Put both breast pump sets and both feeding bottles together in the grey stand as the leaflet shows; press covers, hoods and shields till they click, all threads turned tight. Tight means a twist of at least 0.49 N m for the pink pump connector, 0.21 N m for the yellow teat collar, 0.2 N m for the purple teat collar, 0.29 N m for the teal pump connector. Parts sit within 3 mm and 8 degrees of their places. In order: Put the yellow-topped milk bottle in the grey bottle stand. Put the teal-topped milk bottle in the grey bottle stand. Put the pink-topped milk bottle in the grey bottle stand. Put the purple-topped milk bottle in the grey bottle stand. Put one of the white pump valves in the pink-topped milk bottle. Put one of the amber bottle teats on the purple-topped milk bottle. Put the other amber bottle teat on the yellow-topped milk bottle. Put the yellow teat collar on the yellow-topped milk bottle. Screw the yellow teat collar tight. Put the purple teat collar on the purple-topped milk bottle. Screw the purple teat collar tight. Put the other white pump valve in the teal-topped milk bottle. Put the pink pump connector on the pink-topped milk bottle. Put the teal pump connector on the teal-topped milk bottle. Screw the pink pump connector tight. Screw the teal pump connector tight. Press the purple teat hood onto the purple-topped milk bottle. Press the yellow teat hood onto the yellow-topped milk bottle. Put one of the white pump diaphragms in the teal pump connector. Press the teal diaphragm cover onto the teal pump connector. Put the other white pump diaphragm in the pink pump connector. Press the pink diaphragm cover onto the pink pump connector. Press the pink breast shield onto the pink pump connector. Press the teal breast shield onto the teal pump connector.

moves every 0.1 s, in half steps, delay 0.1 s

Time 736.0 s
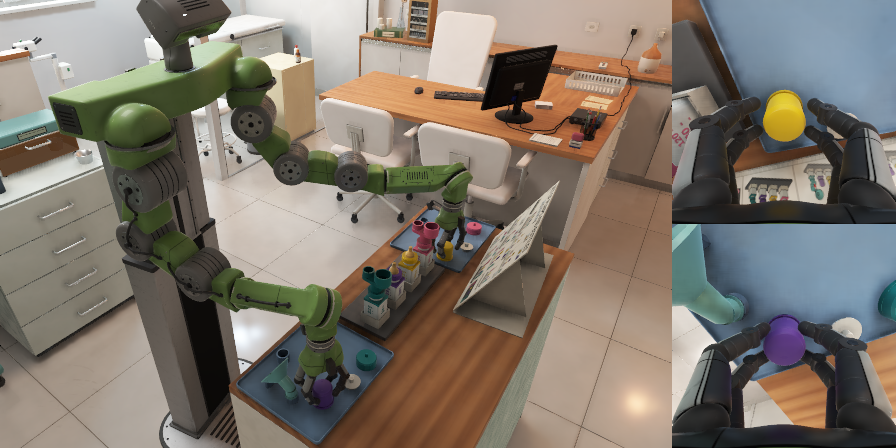C533 R488727431500600500587500550029t518478647i518523647m482523647r482478647e420672467 L583727568500600500577500564051t519533647i518466647m482466647r482534647e505658568

Rt500533482i500454472m500453471r500545472
R500490502
R505478505m500456472r500544473
R519456513i500455472r500543474
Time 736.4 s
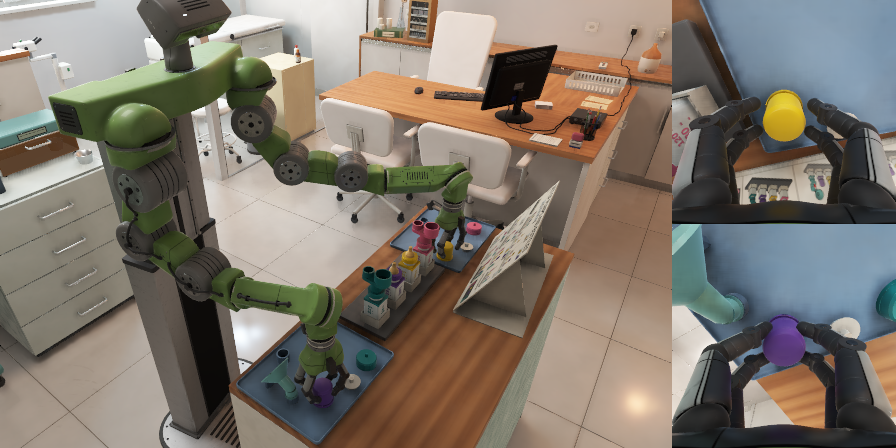C533 R489725432500600500587500550025t520481645i518522646m482520646r482480645e420672467 L583727568500600500577500564051t519533647i518466647m482466647r482534647e505658568

R537434526
R554418538500502500500
R567410546
R572408549502502500500e565438498 Le502500499
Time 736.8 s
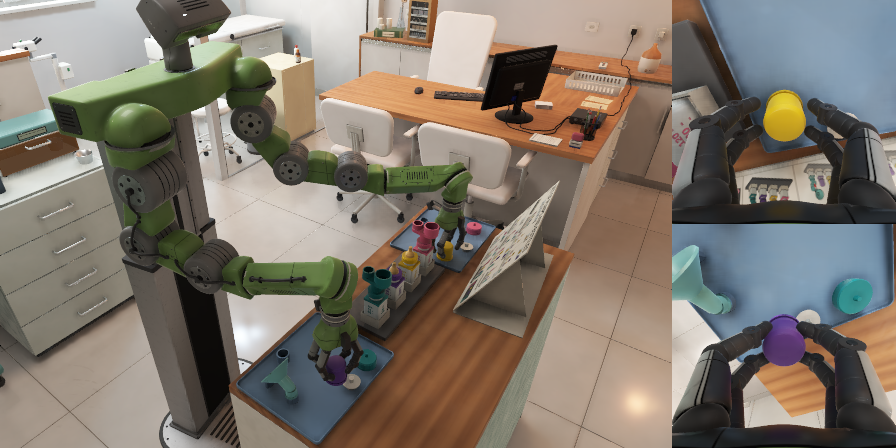C533 R498711438500600500587500549025t520481645i518521646m482520646r482480645e426666467 L583726568500600500577500564051t519533647i518466647m482466647r482534647e505658568

R572408551502504499500
R570414559500504498500
R565426572
R562432583500502500500
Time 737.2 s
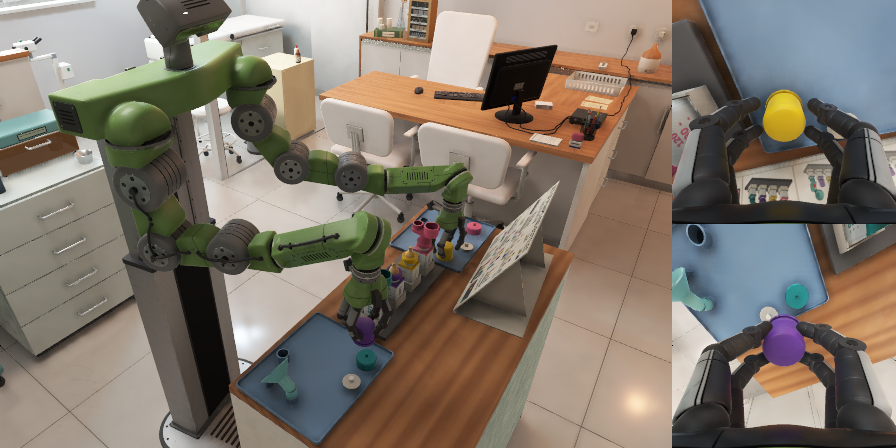C533 R514693450500600500588500547025t520481645i518521646m482520646r482480645e440653468 L583727568500600500577500564051t519533647i518466647m482466647r482534647e505658568

R559438593500504498500
R558444597500504498500
R556448598
R549460603502502499500e551462544 Le504500499
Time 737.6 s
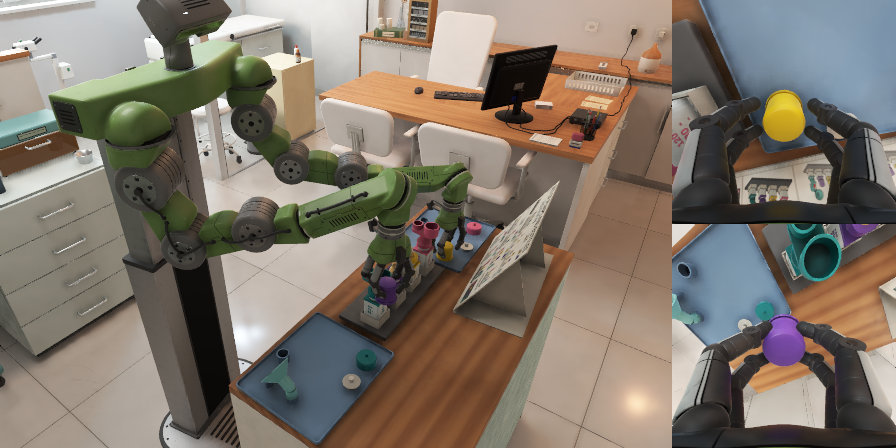C533 R527680470499600500589501545025t520481645i518521646m482520646r482480645e452643474 L583727568500600500577500564051t519533647i518466647m482466647r482534647e505659568

R536480612502504499500e539480549
R524500617e530502555 Le504494501
R516512619500502498500e523512555
R510526601i501455472m501457473r501543474e516518549 Le504494499
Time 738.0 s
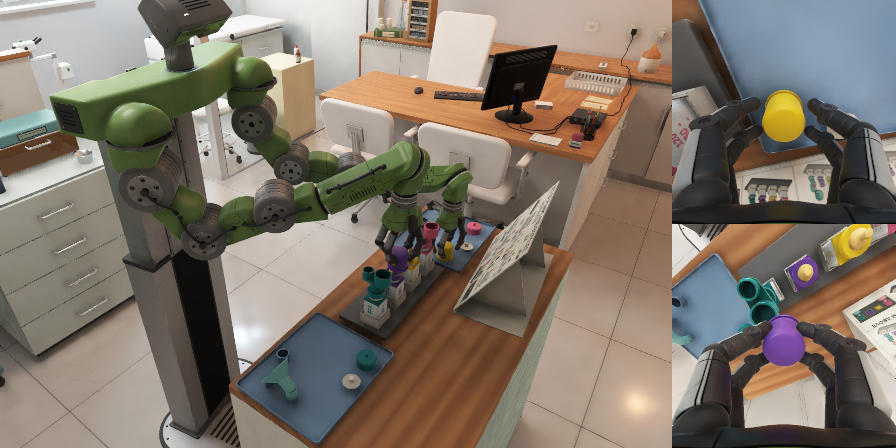C533 R535677495499600500590501543025t520481645i518521646m482520646r482480645e461637485 L583727568500600500577500564051t519533647i518466647m482466647r482534647e505659568

R504544573i501455472m501457473r501543474e510528533 Le504494499
R504546542t498530484i501455472m501457473r501543474e505532520 Le506490500
R500542516i501455472m501457473r501543474e499528506
R498528501500502498500i502455472m502457473r502543474e500522500 Le504494499
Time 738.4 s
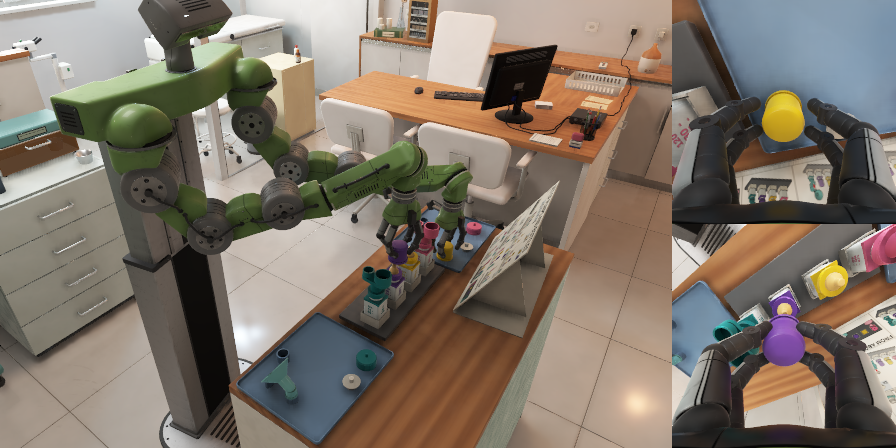C533 R537685509499600500590501543025t520481645i518521646m482520646r482480645e464641493 L583727568500600500577500564051t519533647i518466647m482466647r482534647e505658568

Ri502455472m502457473r502543474 L496496499
R496500499500500498500i502455472m502457473r502543474
Ri502455472m502457473r502543474
Ri502455472m502457473r502543474
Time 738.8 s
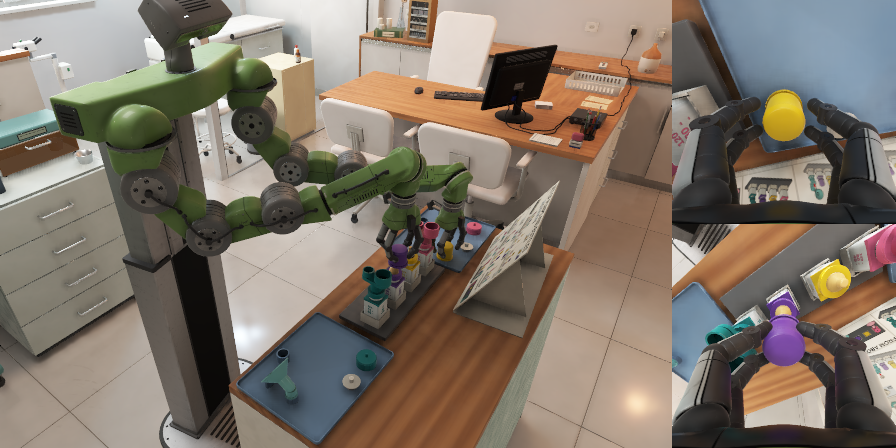C533 R537688509500600500591500542025t520481645i518521646m482520646r482480645e463644494 L583726568500600500577500564051t519533647i518466647m482466647r482534647e505657568

Ri502455472m502457473r502543474
Ri502455472m502457473r502543474
R495498495i502455472m502457473r502543474
Ri502455472m502457473r502543474
Rt497531484i502455472m502457473r502543474
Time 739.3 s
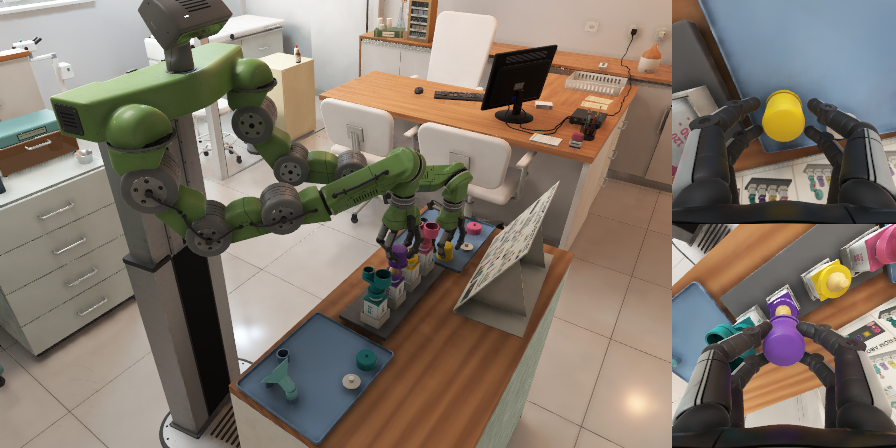C533 R537688509500600500591500542025t520481645i518521646m482520646r482480645e463644493 L583727568500600500577500564051t519533647i518466647m482466647r482534647e505657568

Ri502455472m502457473r502543474
Ri502455472m502457473r502543474
R496500501i502455472m502456473r502543474
R493502502i502455472m502456473r502543474
R492506508i502455472m502456473r502543474
R491512512i502455472m502456473r503543474
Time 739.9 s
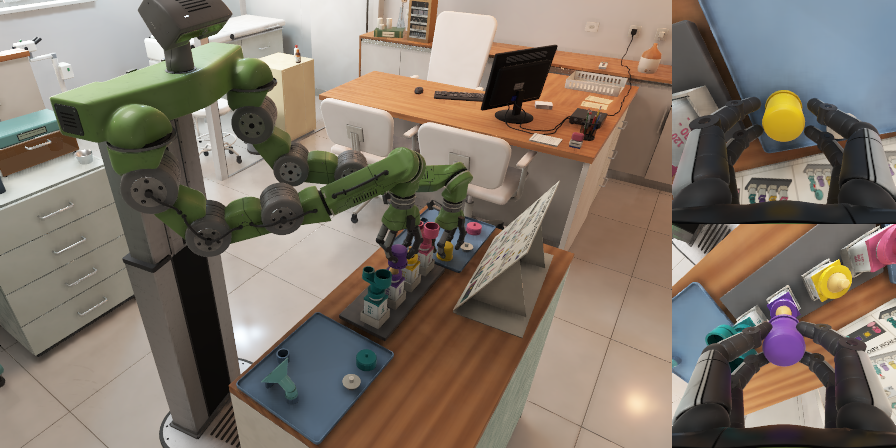C533 R536688509500600500591500542025t519480646i518521646m482520646r482480645e463644493 L583727568500600500577500564051t519533647i518466647m482466647r482534647e505657568

R490520514i503455472m503456473r503543474
R489524512i503455472m503456473r503543474
R492526508i503455472m503456473r503543474
R495524503i503455472m503456473r503543474
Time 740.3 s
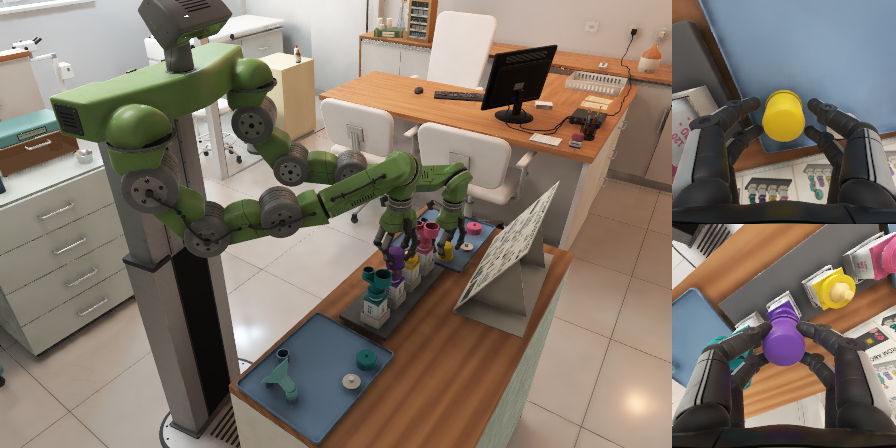C533 R535693512500600500591501542025t519480646i518521646m482520646r482480645e462648495 L583727568500600500577500564051t519533647i518466647m482466647r482534647e505657568

R496520499i503455472m503456473r503543474
R496516499i503455472m503456473r503543474
R496512499i503455472m503456473r503543474
R496510499499500498500i503455472m503456473r503543474
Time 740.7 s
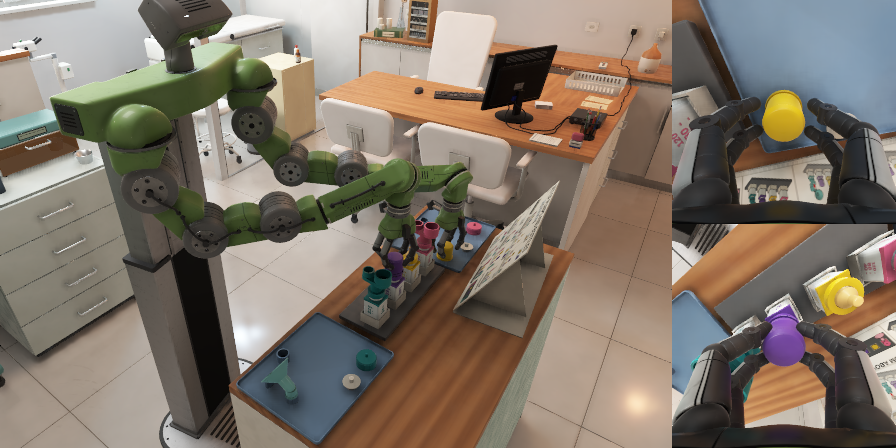C533 R535697513500600500591501542025t519480646i518521646m482520646r482480645e461651495 L583727568500600500577500564051t519533647i518466647m482466647r482534647e505657568

R496508499i503455472m503456473r503543474
R496506499500500500500i503455471m503456472r503543474
R497506497i503455471m503456472r503543474
Ri503455471m503456472r503543474
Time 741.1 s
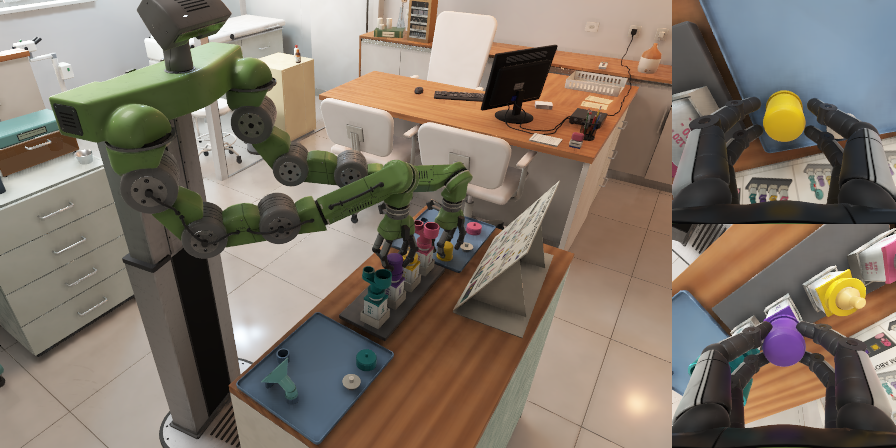C533 R535698513501600499591500542025t519481646i518521646m482520646r482480645e461652495 L583726568500600500577500564051t519533647i518466647m482466647r482534647e505657568

Ri503455472m503456473r503543475
Ri503455472m503456473r503543475
R496502499i503455472m503456473r503543475
R497496497i503455472m503456473r503543475
R495494497i503455471m503456472r503543474
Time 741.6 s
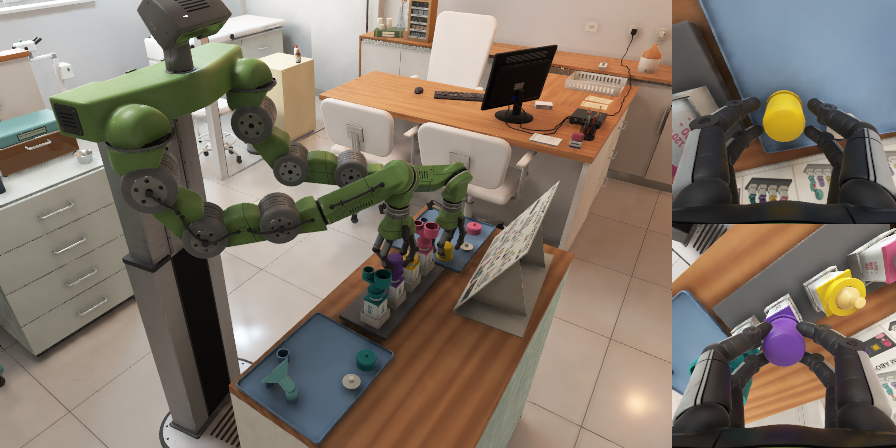C533 R535698513500600499591500542025t519480646i518521646m482520646r482480645e461652495 L583727568500600500577500564051t519533647i518466647m482466647r482534647e505657568

R495494495i503455472m503456472r503543474
Ri503455472m503456472r503543474
Ri503455472m503456472r503543474
R496500499i503455471m503456472r503543474
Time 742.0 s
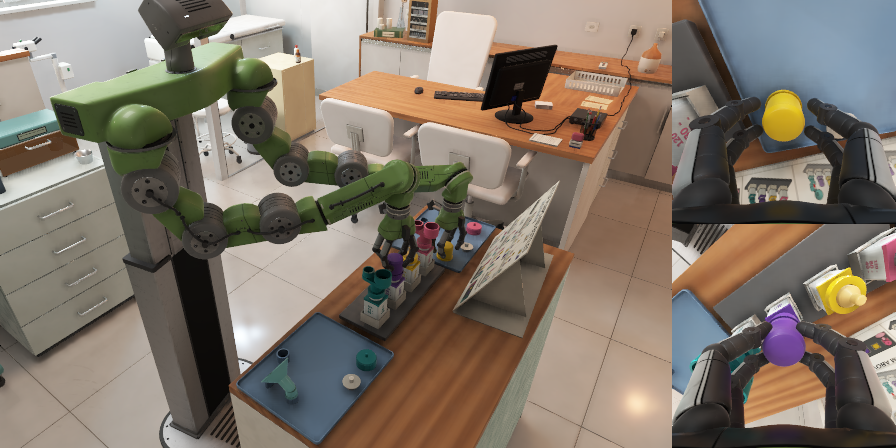C533 R535697512500600499591500542025t519480646i518521646m482520646r482480645e461652495 L583727568500600500577500564051t519533647i518466647m482466647r482534647e505657568

R496504499i503455471m503456472r503543474
R498506500i503455471m503456472r504543474
R496506499i503455472m503456472r504543474
R496506499i504456472m504456472r504543474
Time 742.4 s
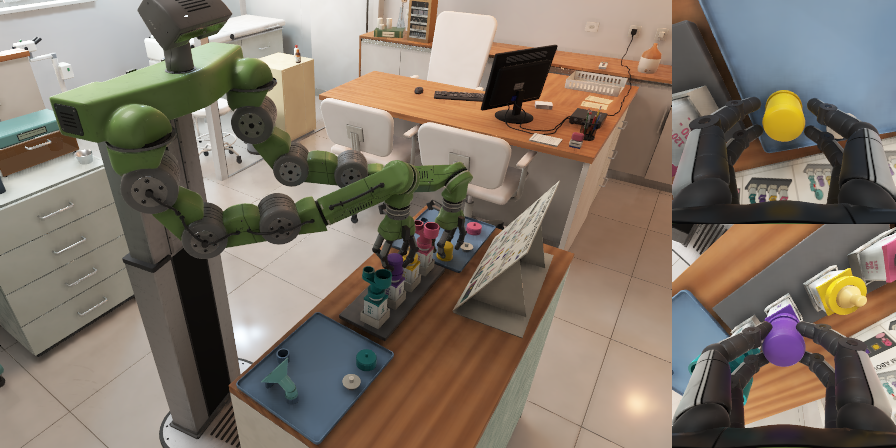C533 R535698512500600500591500542025t519480646i518521645m482520646r482480645e461652495 L583726568500600500577500564051t519533647i518466647m482466647r482534647e505657568

R496508499i504456472m504456472r504543474
Ri504456472m504457472r504543474
Ri504456473m504457472r504543474
Ri504456473m504457472r504543474
Ri504456473m504457473r504543474
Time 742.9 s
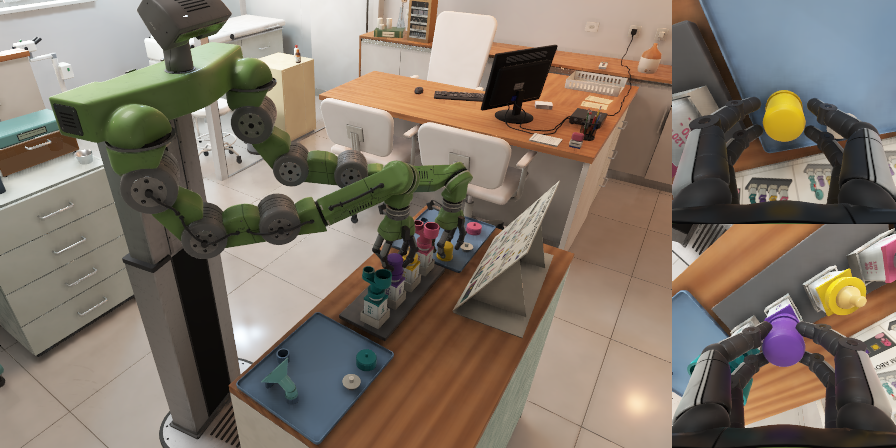C533 R535698512501600500591499542024t519480646i518521645m482520646r482480645e461652495 L583726568500600500577500564051t519533647i518466647m482466647r482534647e505657568

R497506497i504456473m504457473r504543474
R497502497i504456473m504457473r504543474
R497496497i504456473m504457473r504543474
R496494499i504456473m504457473r504543474
R498494500i504456473m504457473r504543474
Ri504456473m504457473r504543474
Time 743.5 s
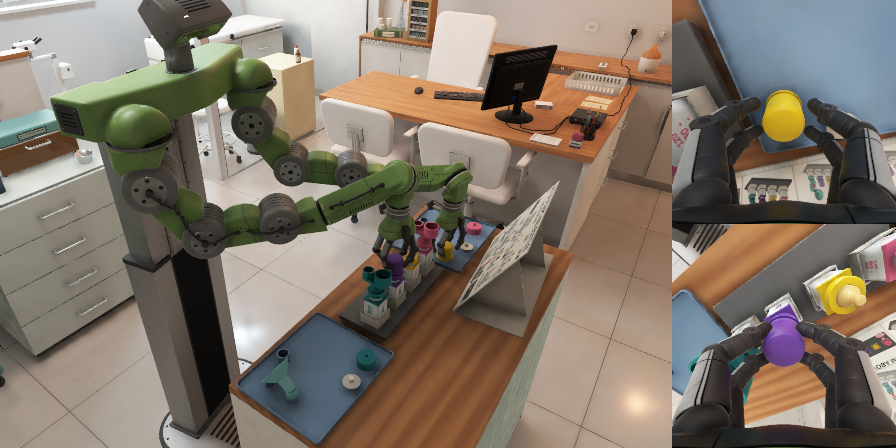C533 R535698512500600500591500542024t519480646i518521645m482520646r482480645e461652495 L583727568500600500577500564051t519533647i518466647m482466647r482534647e505657568

R496498499i504456473m504457473r504543474
R494502499i504456473m504457473r504543474
R496504499i504456473m504457473r504543474
R496506499i504456473m504457473r504543474
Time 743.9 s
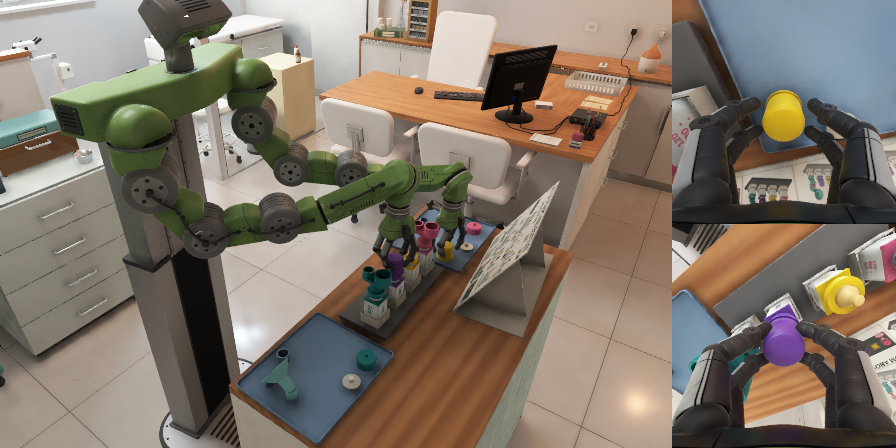C533 R535698512500600499591500542024t519480646i518521645m482520646r482480645e461652495 L583726568500600500577500564051t519533647i518466647m482466647r482534647e505657568

R496504499t497531483i504456473m504457473r504543474
R496504499i504456473m504457473r504543474
Ri504456473m504457473r504543474
Ri504456473m504457472r504543474
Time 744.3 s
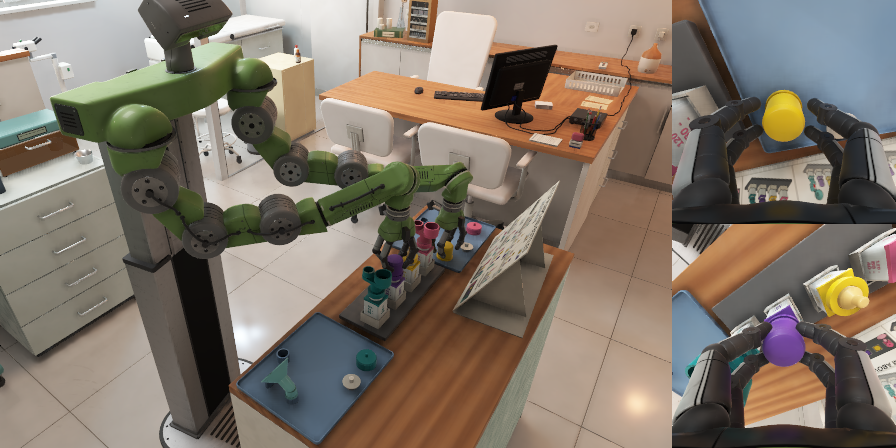C533 R535699512500600500591500542025t519480646i518521645m482520646r482480645e461653495 L583727568500600500577500564051t519533647i518466647m482466647r482534647e505657568

Ri504456473m504457472r504543474
Ri504456473m504457473r504543474
Ri504456473m504457473r504543474
R496500499i504456473m504457473r504543474
R496504499i504456473m504457472r505543474
R496510499i504456473m504457472r505543474
R497516497i504456473m504457472r505543474
R497522497i504456473m504457473r505543474
R496526499i504456473m505457473r505543474
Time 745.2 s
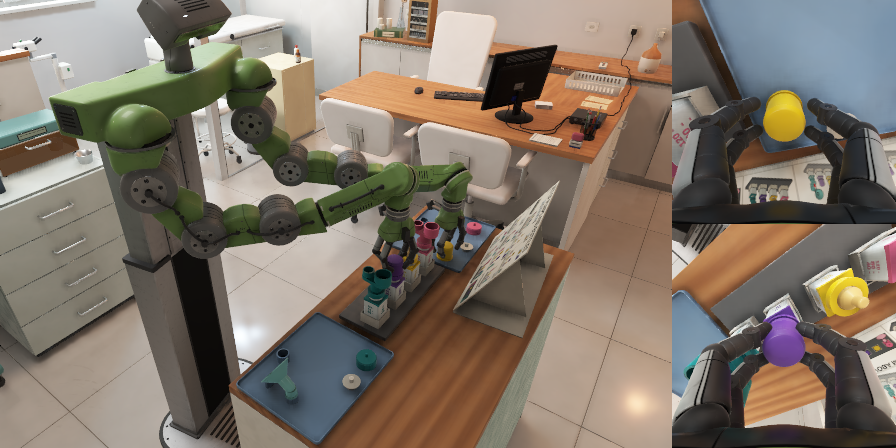C533 R535699512501600500591500542025t519480645i518521645m482520646r482480645e461653495 L583726568500600500577500564051t519533647i518466647m482466647r482534647e505657568

R496530499t500531483i500456474
R497530497
R497528497
R494520499
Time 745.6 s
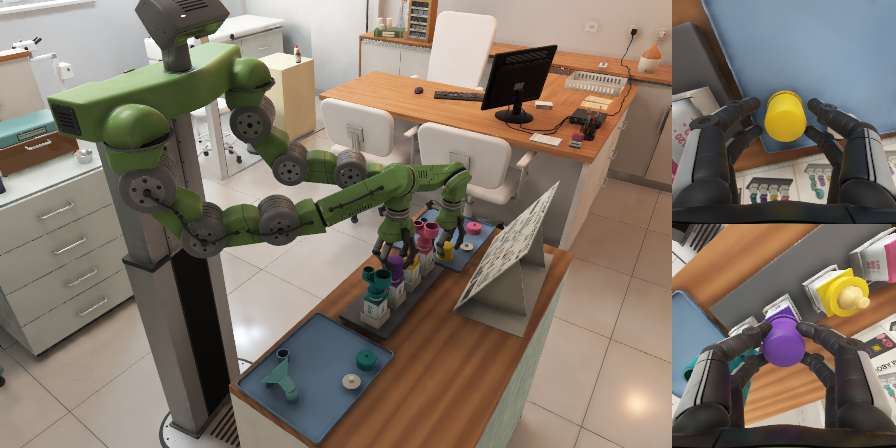C533 R535700512501600500591499542024t520481645i518521645m482519645r482479645e462653495 L582726568500600500577500564051t519533647i518466647m482466647r482534647e506657568

R494512499
R496504499
R494498499
R494496499
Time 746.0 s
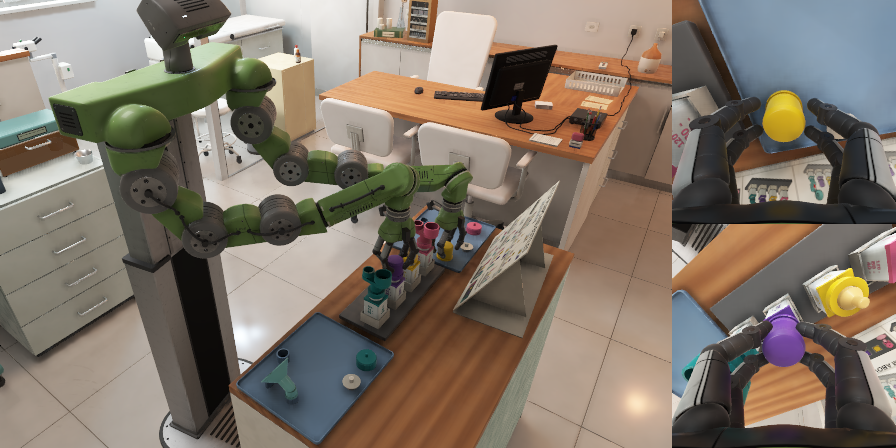C533 R535700512500600500591500542024t520481645i518521645m482519645r482480645e461653495 L583727568500600500577500564051t519533647i518466647m482466647r482534647e506657568

hold
hold
hold
hold
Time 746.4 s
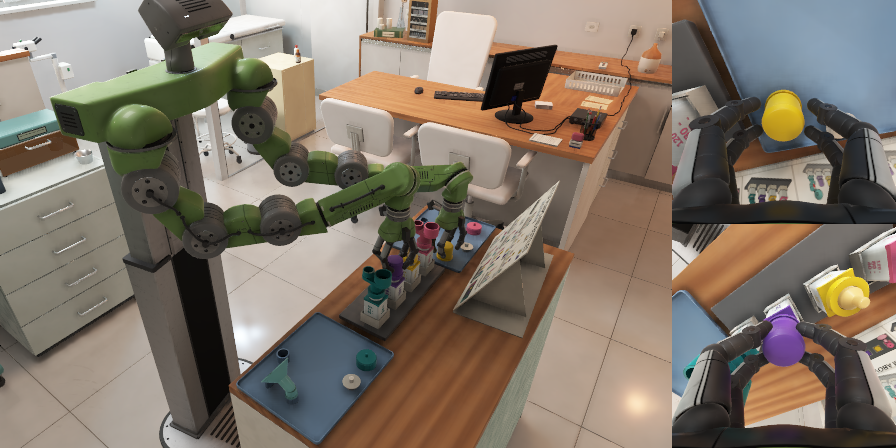C533 R535699512500600499591500542024t521481645i518521645m482519645r482480645e461653495 L583726568500600500577500564051t519533647i518466647m482466647r482534647e505657568

hold
Rt499516494i500475490m500476490r500525490 Lt500495500i500505500m500505500r500495500
Rt500499500i500499500m500499500r500501500
Ri500501500m500501500r500499500 Lt500495500i500505500m500505500r500495500
Rt500499500m500501500r500499500 Lt500494500i500505500m500505500r500495500
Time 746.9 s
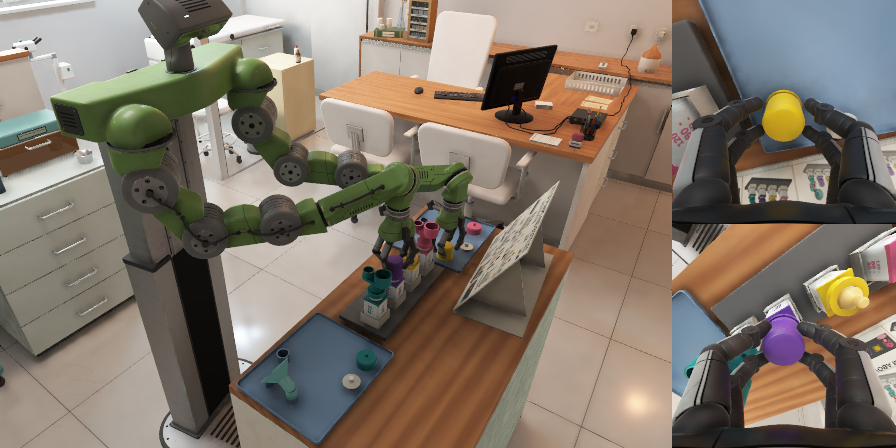C533 R535699512500600500591500542028t521479645i518523646m482520646r482478646e461653495 L583727568500600500577500564044t519529647i518470647m482470647r482530647e505657568

Rt500499500i500501500m500501500r500499500 Lt500495500i500505500m500505500r500494500
Rt500498500i500501500m500502500r500499500 Lt500495500i500505500m500505500
Rt499491500i500507500m500510500r500492500 Lt500494500i500505500m500505500r500494500
Rt498489500i500509500m500512500r500490500 Li500505500m500505500r500494500
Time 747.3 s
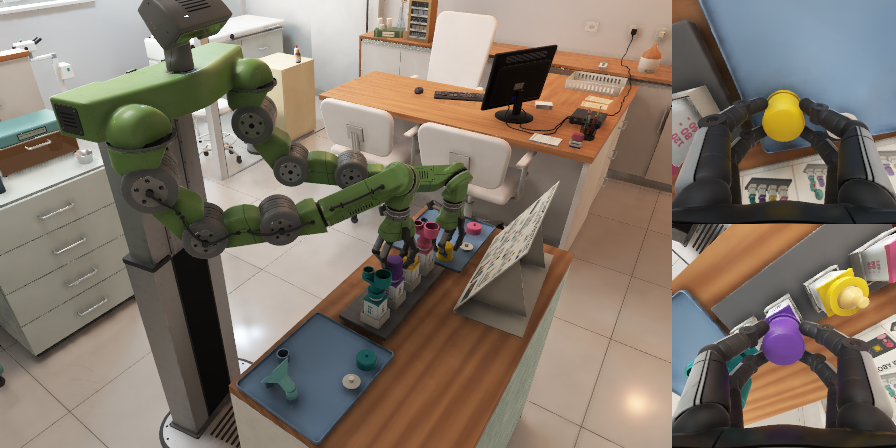C533 R535699512500600499591500542032t521477646i518525646m482523646r482476646e461653495 L583727568500600500577500564033t519523647i518475647m482475647r482525647e505657568

Rt498492501m500509500r500491500 Lt500499500i500501500m500505500r500494500
Rt499497501i500503500m500503500r500496500 Lt500492497i500511497m500510497r500490497
Lt500479491i500530487m500529487r500472487
Rr500501500 Lt500474488i500537482m500535482r500465482
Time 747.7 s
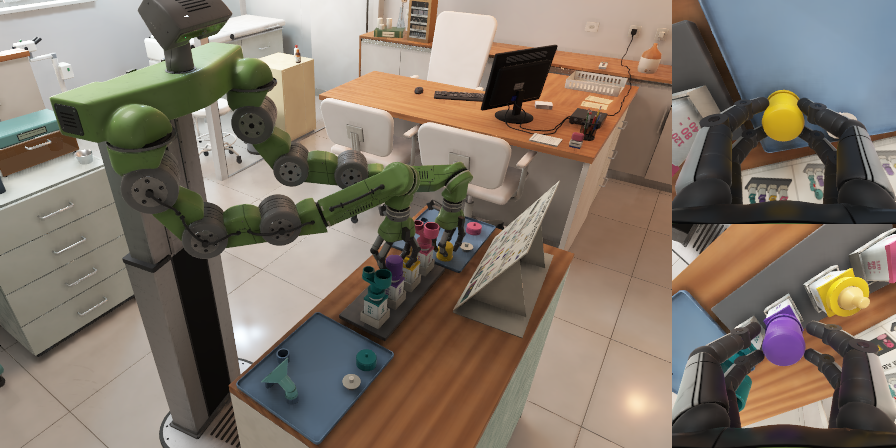C533 R535699512500600499591500542049t519467646i518533646m482532646r482467646e461653495 L583726568500600500577500564029t519521647i518476647m482477647r482522647e505657568

R497490497 L496490499m500534483
R497474497 L496478499m500532484
R498452491 L496456499i500534484m500532485r500468484
R498432477e508448492 L496428499e506486500
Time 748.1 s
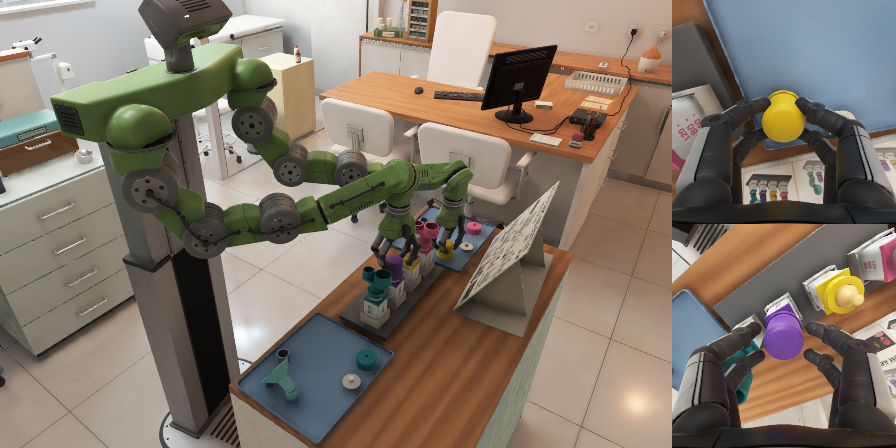C533 R535696512500600500591500542049t519467647i518532646m482532646r482468646e461652495 L583724568500600500577500564026t520519646i518478646m482479645r482520646e505657568

R500430449 L497404495t499475488i500536482m500534483r500466482
R505442413 L497390489t499472486i500540478m500538479r500462479
R506460386 L497390470t498470484i500544474m500542476r500458475
R502474375 L497396448t498468483i500546472m500543474r500457473
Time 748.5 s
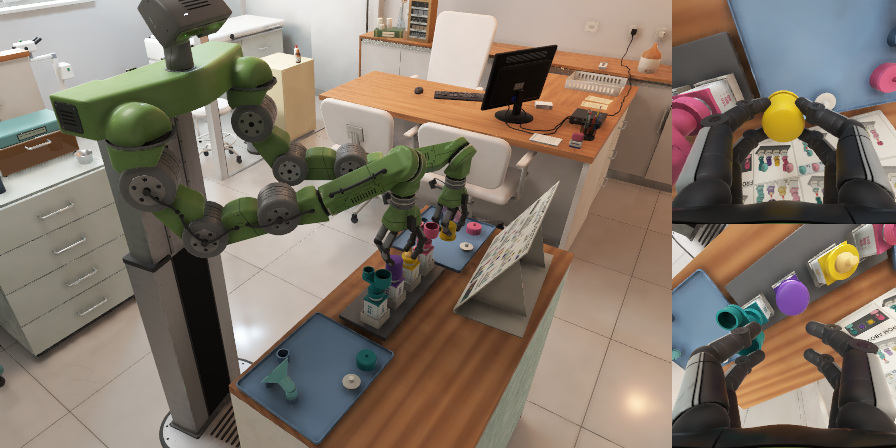C533 R536683499501600500591500542049t519467647i518532646m482532646r482468646e462642490 L583704566501600500577500564025t520519646i518478646m482480645r482520646e505652568

R488498375 L495406429
R470522379 L493410420i500545473
R456538386e467528451 L479420419t498471485i500542476m500540477r500460477e508466477
R451546389 L459434416t498477489i501535483m501533484r501467484
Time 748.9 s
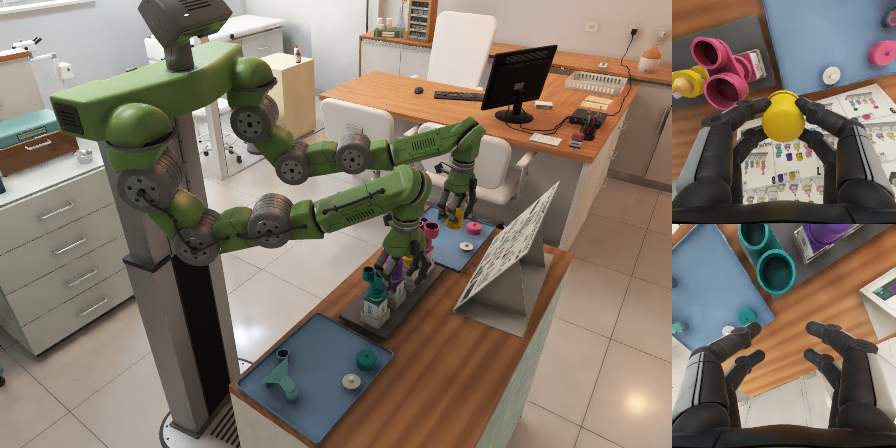C533 R534684472500600500591500542049t519467647i518532646m482532646r482468646e460642478 L582684551500600500577500564025t520519646i518478646m482480645r482520646e507640562

R447556398 L443456416t498476489r501466483
R440568411 L429474420t499473486i501540478m501538479r501462479
R435580424500502502500 L419500436t499470484i501543474m501541476r501459475e444504478
R432586434 L412530457t499468483i501545473m501543474r501457473e430518491
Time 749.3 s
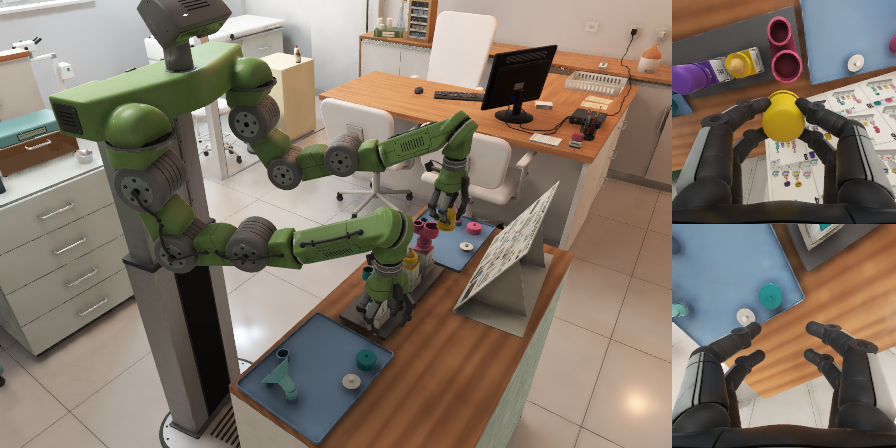C533 R522698452501600500591499542049t519467647i518532646m482532646r482468646e450652469 L570676534501600500577499564025t520519646i518478646m482480645r482520646e500638554

R434584442 L414546472i501545473m501543474r501457473
R440574452 L424548483t498469483i501545473m501543474r501457473
R455556464 L443536490
R471540476 L462528495
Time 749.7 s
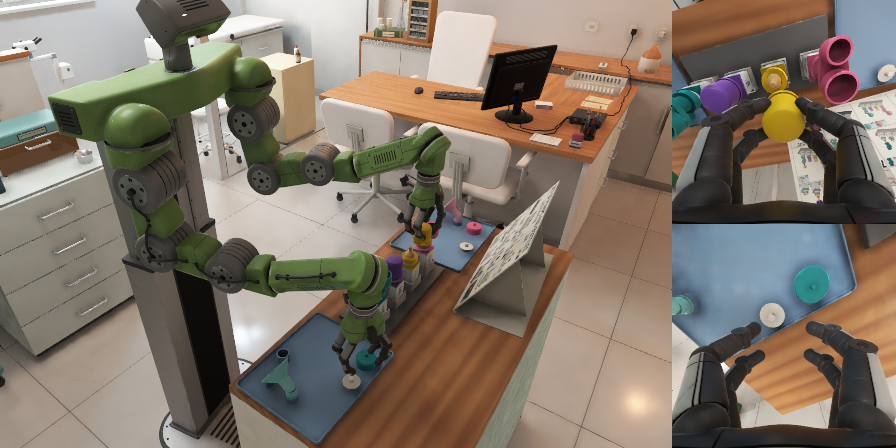C533 R509714440500600500591500541049t519467647i518532646m482532646r482468646e439664465 L554685528501600500577499564024t520519646i518478646m482480645r482520646e485645553

R485520486 L480516497
L492508500t498474487i501539479m501536481r501463480
L498500501500500502500t498478490i501534484m501531485r501469485
R498498501 Li501534484m501531485r501468485
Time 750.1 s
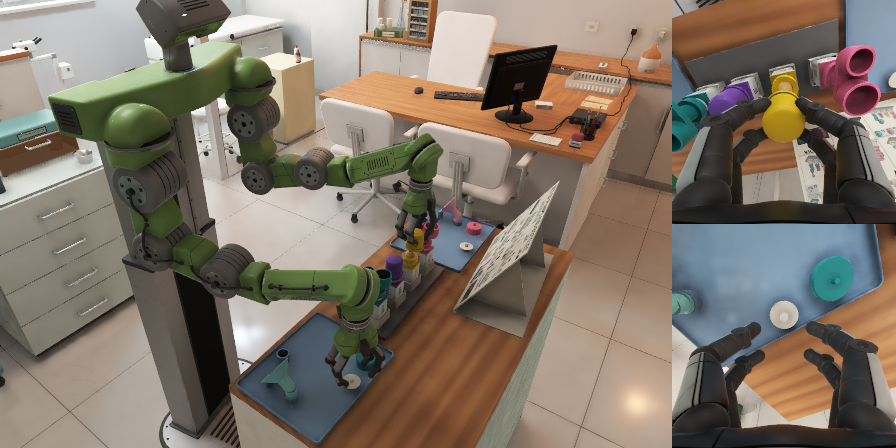C533 R507719437500600500591500541049t519467647i518532646m482532646r482468646e435667465 L550688528500600500577500564025t520519646i518478646m482480645r482520646e481648553

Li501534484m501531485r501468485
R498500501500498500500t499506500i500495500m500495500r500505500 L495500503i501534484m501531485r501468484
R498506501t499511500i500490500m500489500r500511500 L492504506i501534484m501531485r501468484
R498514501t500504499i500494499m500494499r500506499 L491512510i502534484m502531485r502468484
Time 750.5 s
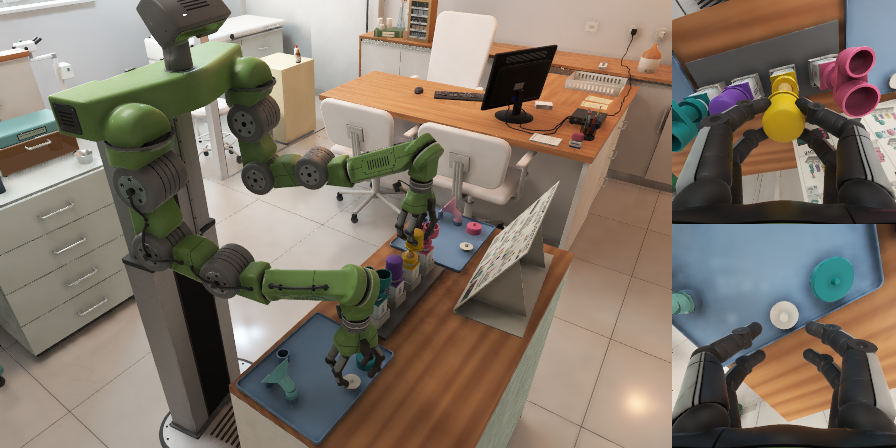C533 R507719437500600500591500542044t519470647i518530646m482530646r482470646e435667465 L550688528499600500577500564025t520519646i518478646m482480645r482520646e481648554

R498524501t500515496i500478494m500478494r500522494 L491518512i502534484m502531485r502468484
R498528501t500503500i500498500m500498500r500502500 L491522512i502534484m502531485r502468484
R498528501i500499502m500499502r500501502 L491526510i502534484m502531485r502468484
R498524501t500508498i500489497m500489497r500511497 L492526506i502534484m502531485r502468484
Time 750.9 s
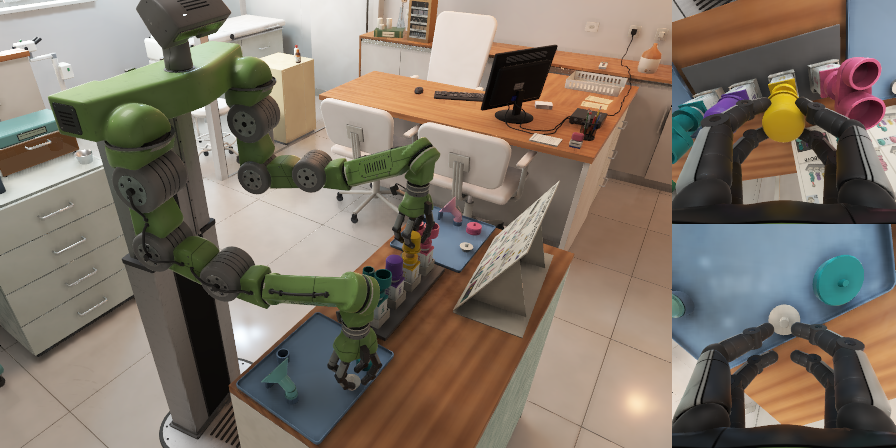C533 R507724438500600500591500542020t518481645i518517644m482517644r482483644e435670465 L549692530499600500577500564025t520519646i518478646m482480645r482520646e479651555

R498520500t500499501i500502501m500502501r500498501 L495524503i502534484m502531485r502468484
R498512500m500503501r500497501 L498518501499500498500i502534484m502531485r502468484
R498504500i500508503 L498514500i502534484m502531485r502468484
L498512501i502534484m502531485r502468484
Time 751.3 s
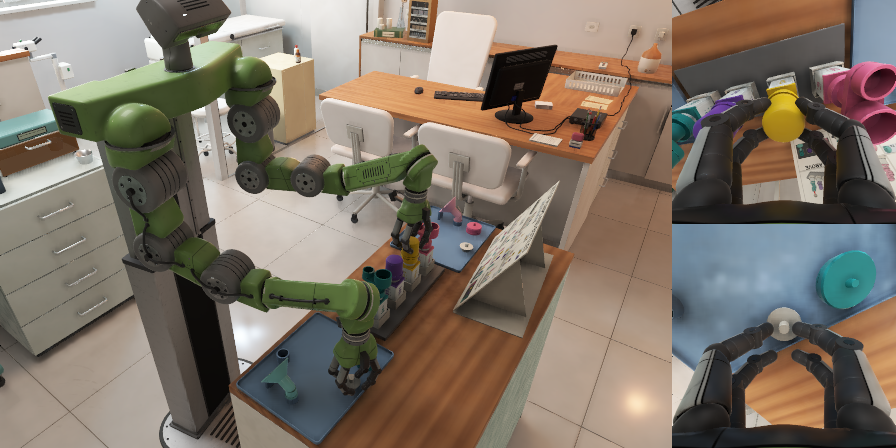C533 R507728437500600500591500542022t518480646i518519646m482518646r482482646e435672465 L548697531500600499577500564025t520519646i518478646m482480645r482520646e478655556

L496508501i502534484m502531485r502468484
L498504501i502534484m502531485r502468484
Li502534484m502531485r502468484
L498500500i502534484m502531485r502468484
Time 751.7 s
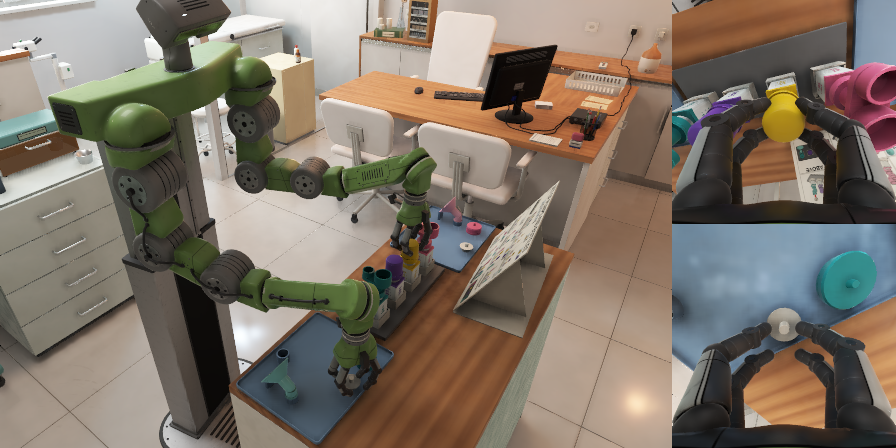C533 R507728437500600500591500542025t518479647i518521647m482521647r482479647e435672465 L548699531500600499577500564025t520519646i518478646m482480645r482520646e477657556

Li502534484m502531485r502468484
Lt498477490i502534484m502531485r502468484
Li502534484m502531485r502468484
Li502534483m502531485r502468484
R500498502 Li502534483m502531485r502468484
Li502534483m502531485r502468484
R500498502 Li503534483m503531485r503468484
Li503534483m503531485r503468484
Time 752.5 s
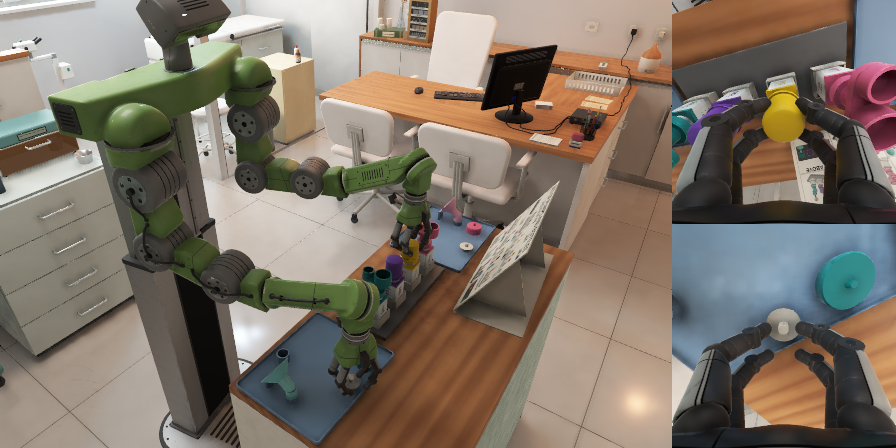C533 R507728438500600500591500542025t518479647i518521647m482521647r482479647e435672465 L548699531500600499577500564025t520519646i518478646m482480645r482520646e477657556

Li503534483m503531485r503468484
Re502510499 Li503534483m503531485r503468484
L498504501i503534483m503531485r503468484
L498510501t498475489i503536482m503533484r503466483
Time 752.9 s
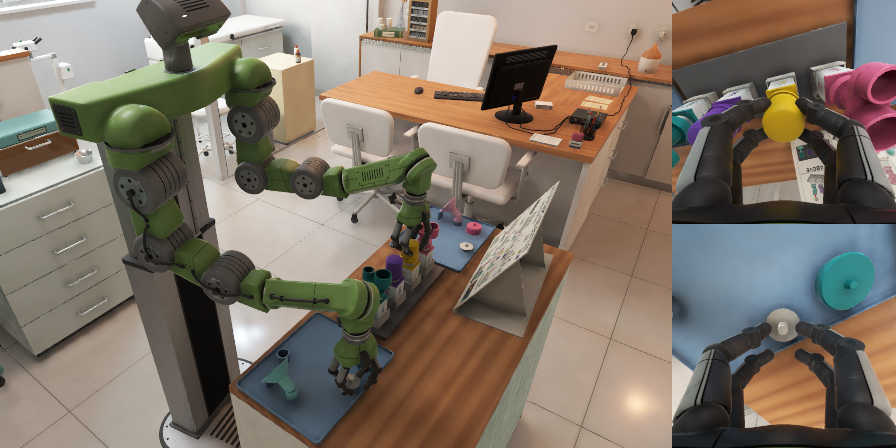C533 R507728438500600500591500542025t518479647i518521647m482521647r482479647e435672465 L548699531501600499577500564025t519519646i518478646m482480645r482520646e478657556

L498516501t498472486i503540478m503537480r503462479
L498522501t498470484i502543475m503541476r503458475
R500500502 L498526501t498468482i502545472m502543474r502457473
L498530501t499468483i500544474
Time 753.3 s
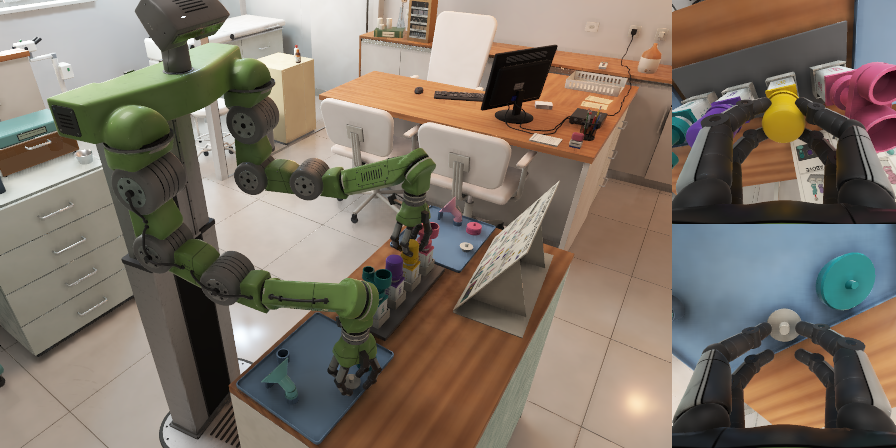C533 R506728438500600500591500542025t518479647i518521647m482521647r482479647e435673465 L548699531501600499577499564024t519519646i518479645m482480645r482520646e478658556

hold
hold
L498520501
L498512501
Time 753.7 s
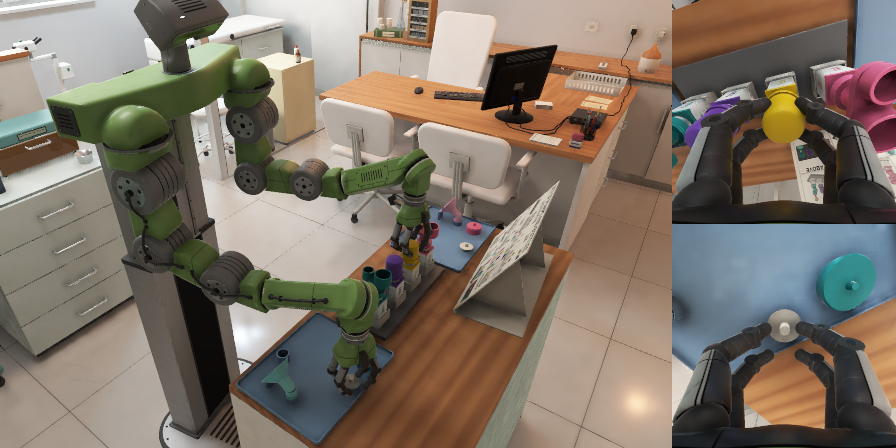C533 R506728438500600500591500542025t518479647i518521647m482521647r482479647e435673465 L548699531501600499577499564024t520518645i518479645m482480645r482520645e478658556

L498504501
L495496503
L496496501
L498496501500500500500
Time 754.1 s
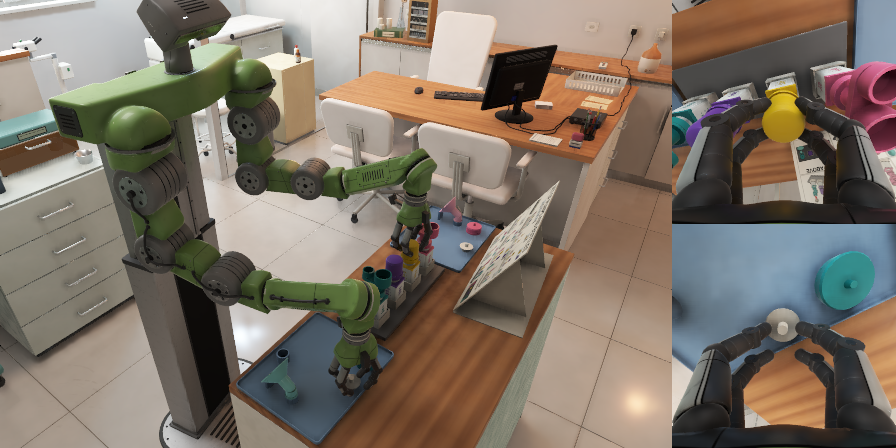C533 R507728438500600500591500542025t518479647i518521647m482521647r482479647e435673465 L548699531500600500577500564024t520518645i518479645m482480645r482519645e478657556

Lt498474487i500538480m500536481r500463480
Lt498478490i500533485m500531485r500468484
hold
Li500533484
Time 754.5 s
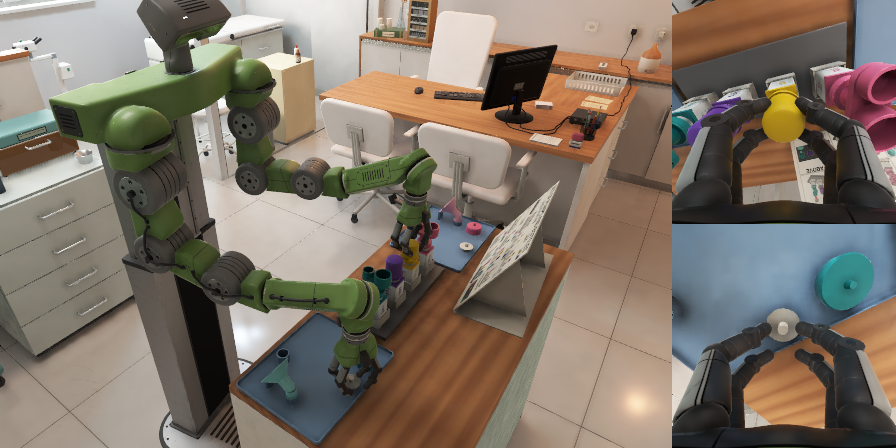C533 R507728438500600500591500542025t518479647i518521647m482521647r482479647e435673465 L548699531500600500577500564025t520519645i518478646m482480645r482520645e478657556

hold
L500498502
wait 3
Rt500505500i500495500m500495500r500505500 Lt499488496i500518494m500517494r500483494
Lt500499500i500501500m500501500r500499500
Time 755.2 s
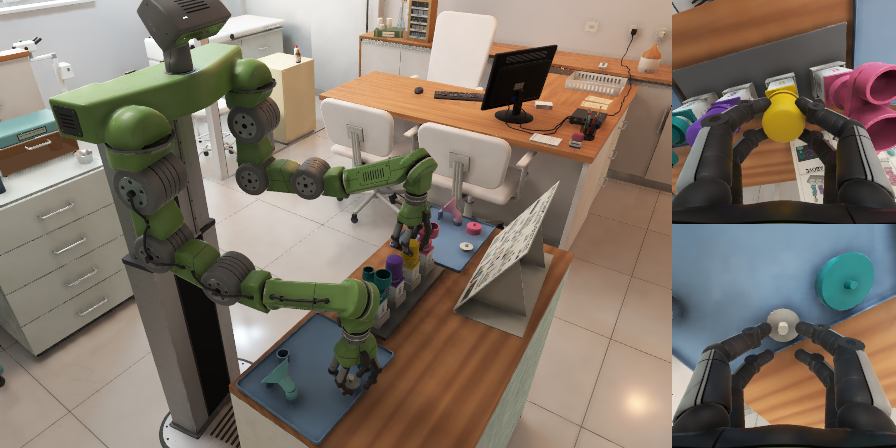C533 R507728438500600500591500542025t518479647i518521647m482521647r482479647e435673465 L548699531500600500577500564025t520519646i518478646m482480645r482520646e478657556

Rt500505500i500495500m500495500r500505500 Lt500501500i500499500m500499500r500501500
Rt500505500i500495500m500494500r500505500 L498500501t500501500i500499500m500499500r500501500
Rt500505500i500495500m500495500r500505500 Lt500502500i500499500m500499500r500501500
Rt500505500i500495500m500494500r500505500 Lt500502500i500498500m500498500r500502500
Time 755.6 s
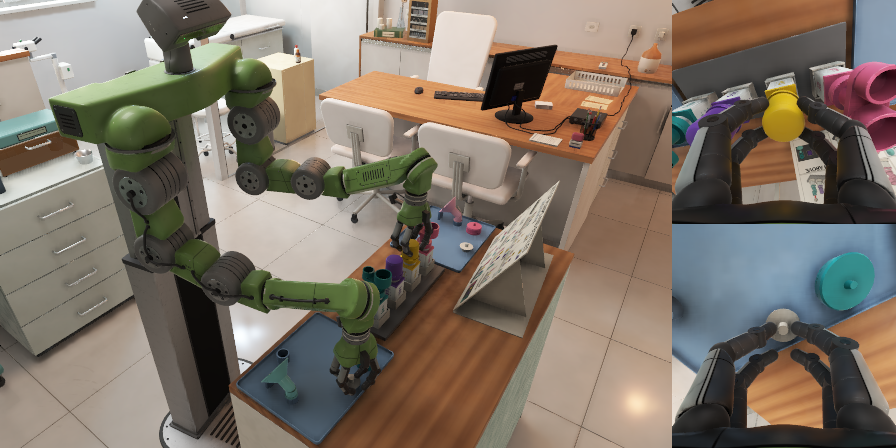C533 R507728438500600500591500542013t518486647i518515647m482514647r482485647e435673465 L548699531500600500577500564030t520521646i518475646m482477646r482522646e478657556

Rt500505500i500495500m500494500r500505500 Lt499510500i500492500m500491500r500509500
Rt500500499i500500499m500494500r500505500 Lt498512500i500490500m500489500r500511500
Rt500500499i500500499m500494500r500505500 Lt498508500i500493500r500509500
Rr500505500 Li500498500m500497500r500503500
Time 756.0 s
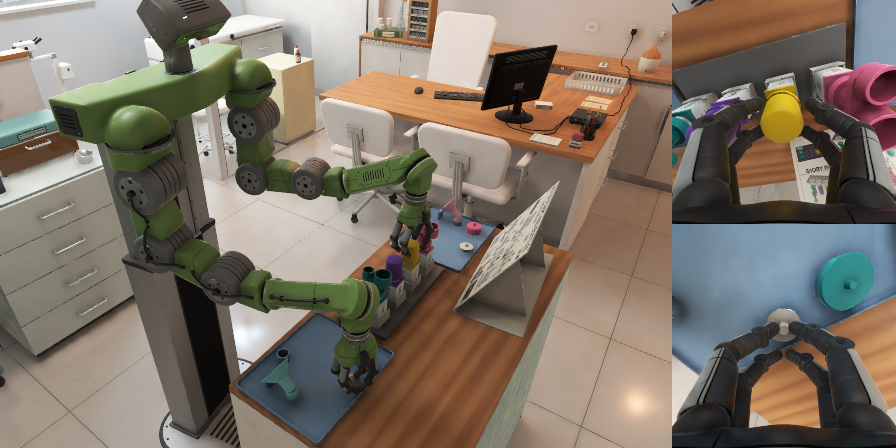C533 R507728438500600500591500542009t518488647i518513647m482508647r482491647e435673465 L548699531500600500577500564048t519532646i518468646m482469646r482531646e478657556

Rt500505499i500494498m500496498r500504498 Li500501500
Rt500508497i500488496m500492495r500508495
Rt500506498i500491497m500494496r500505496
hold
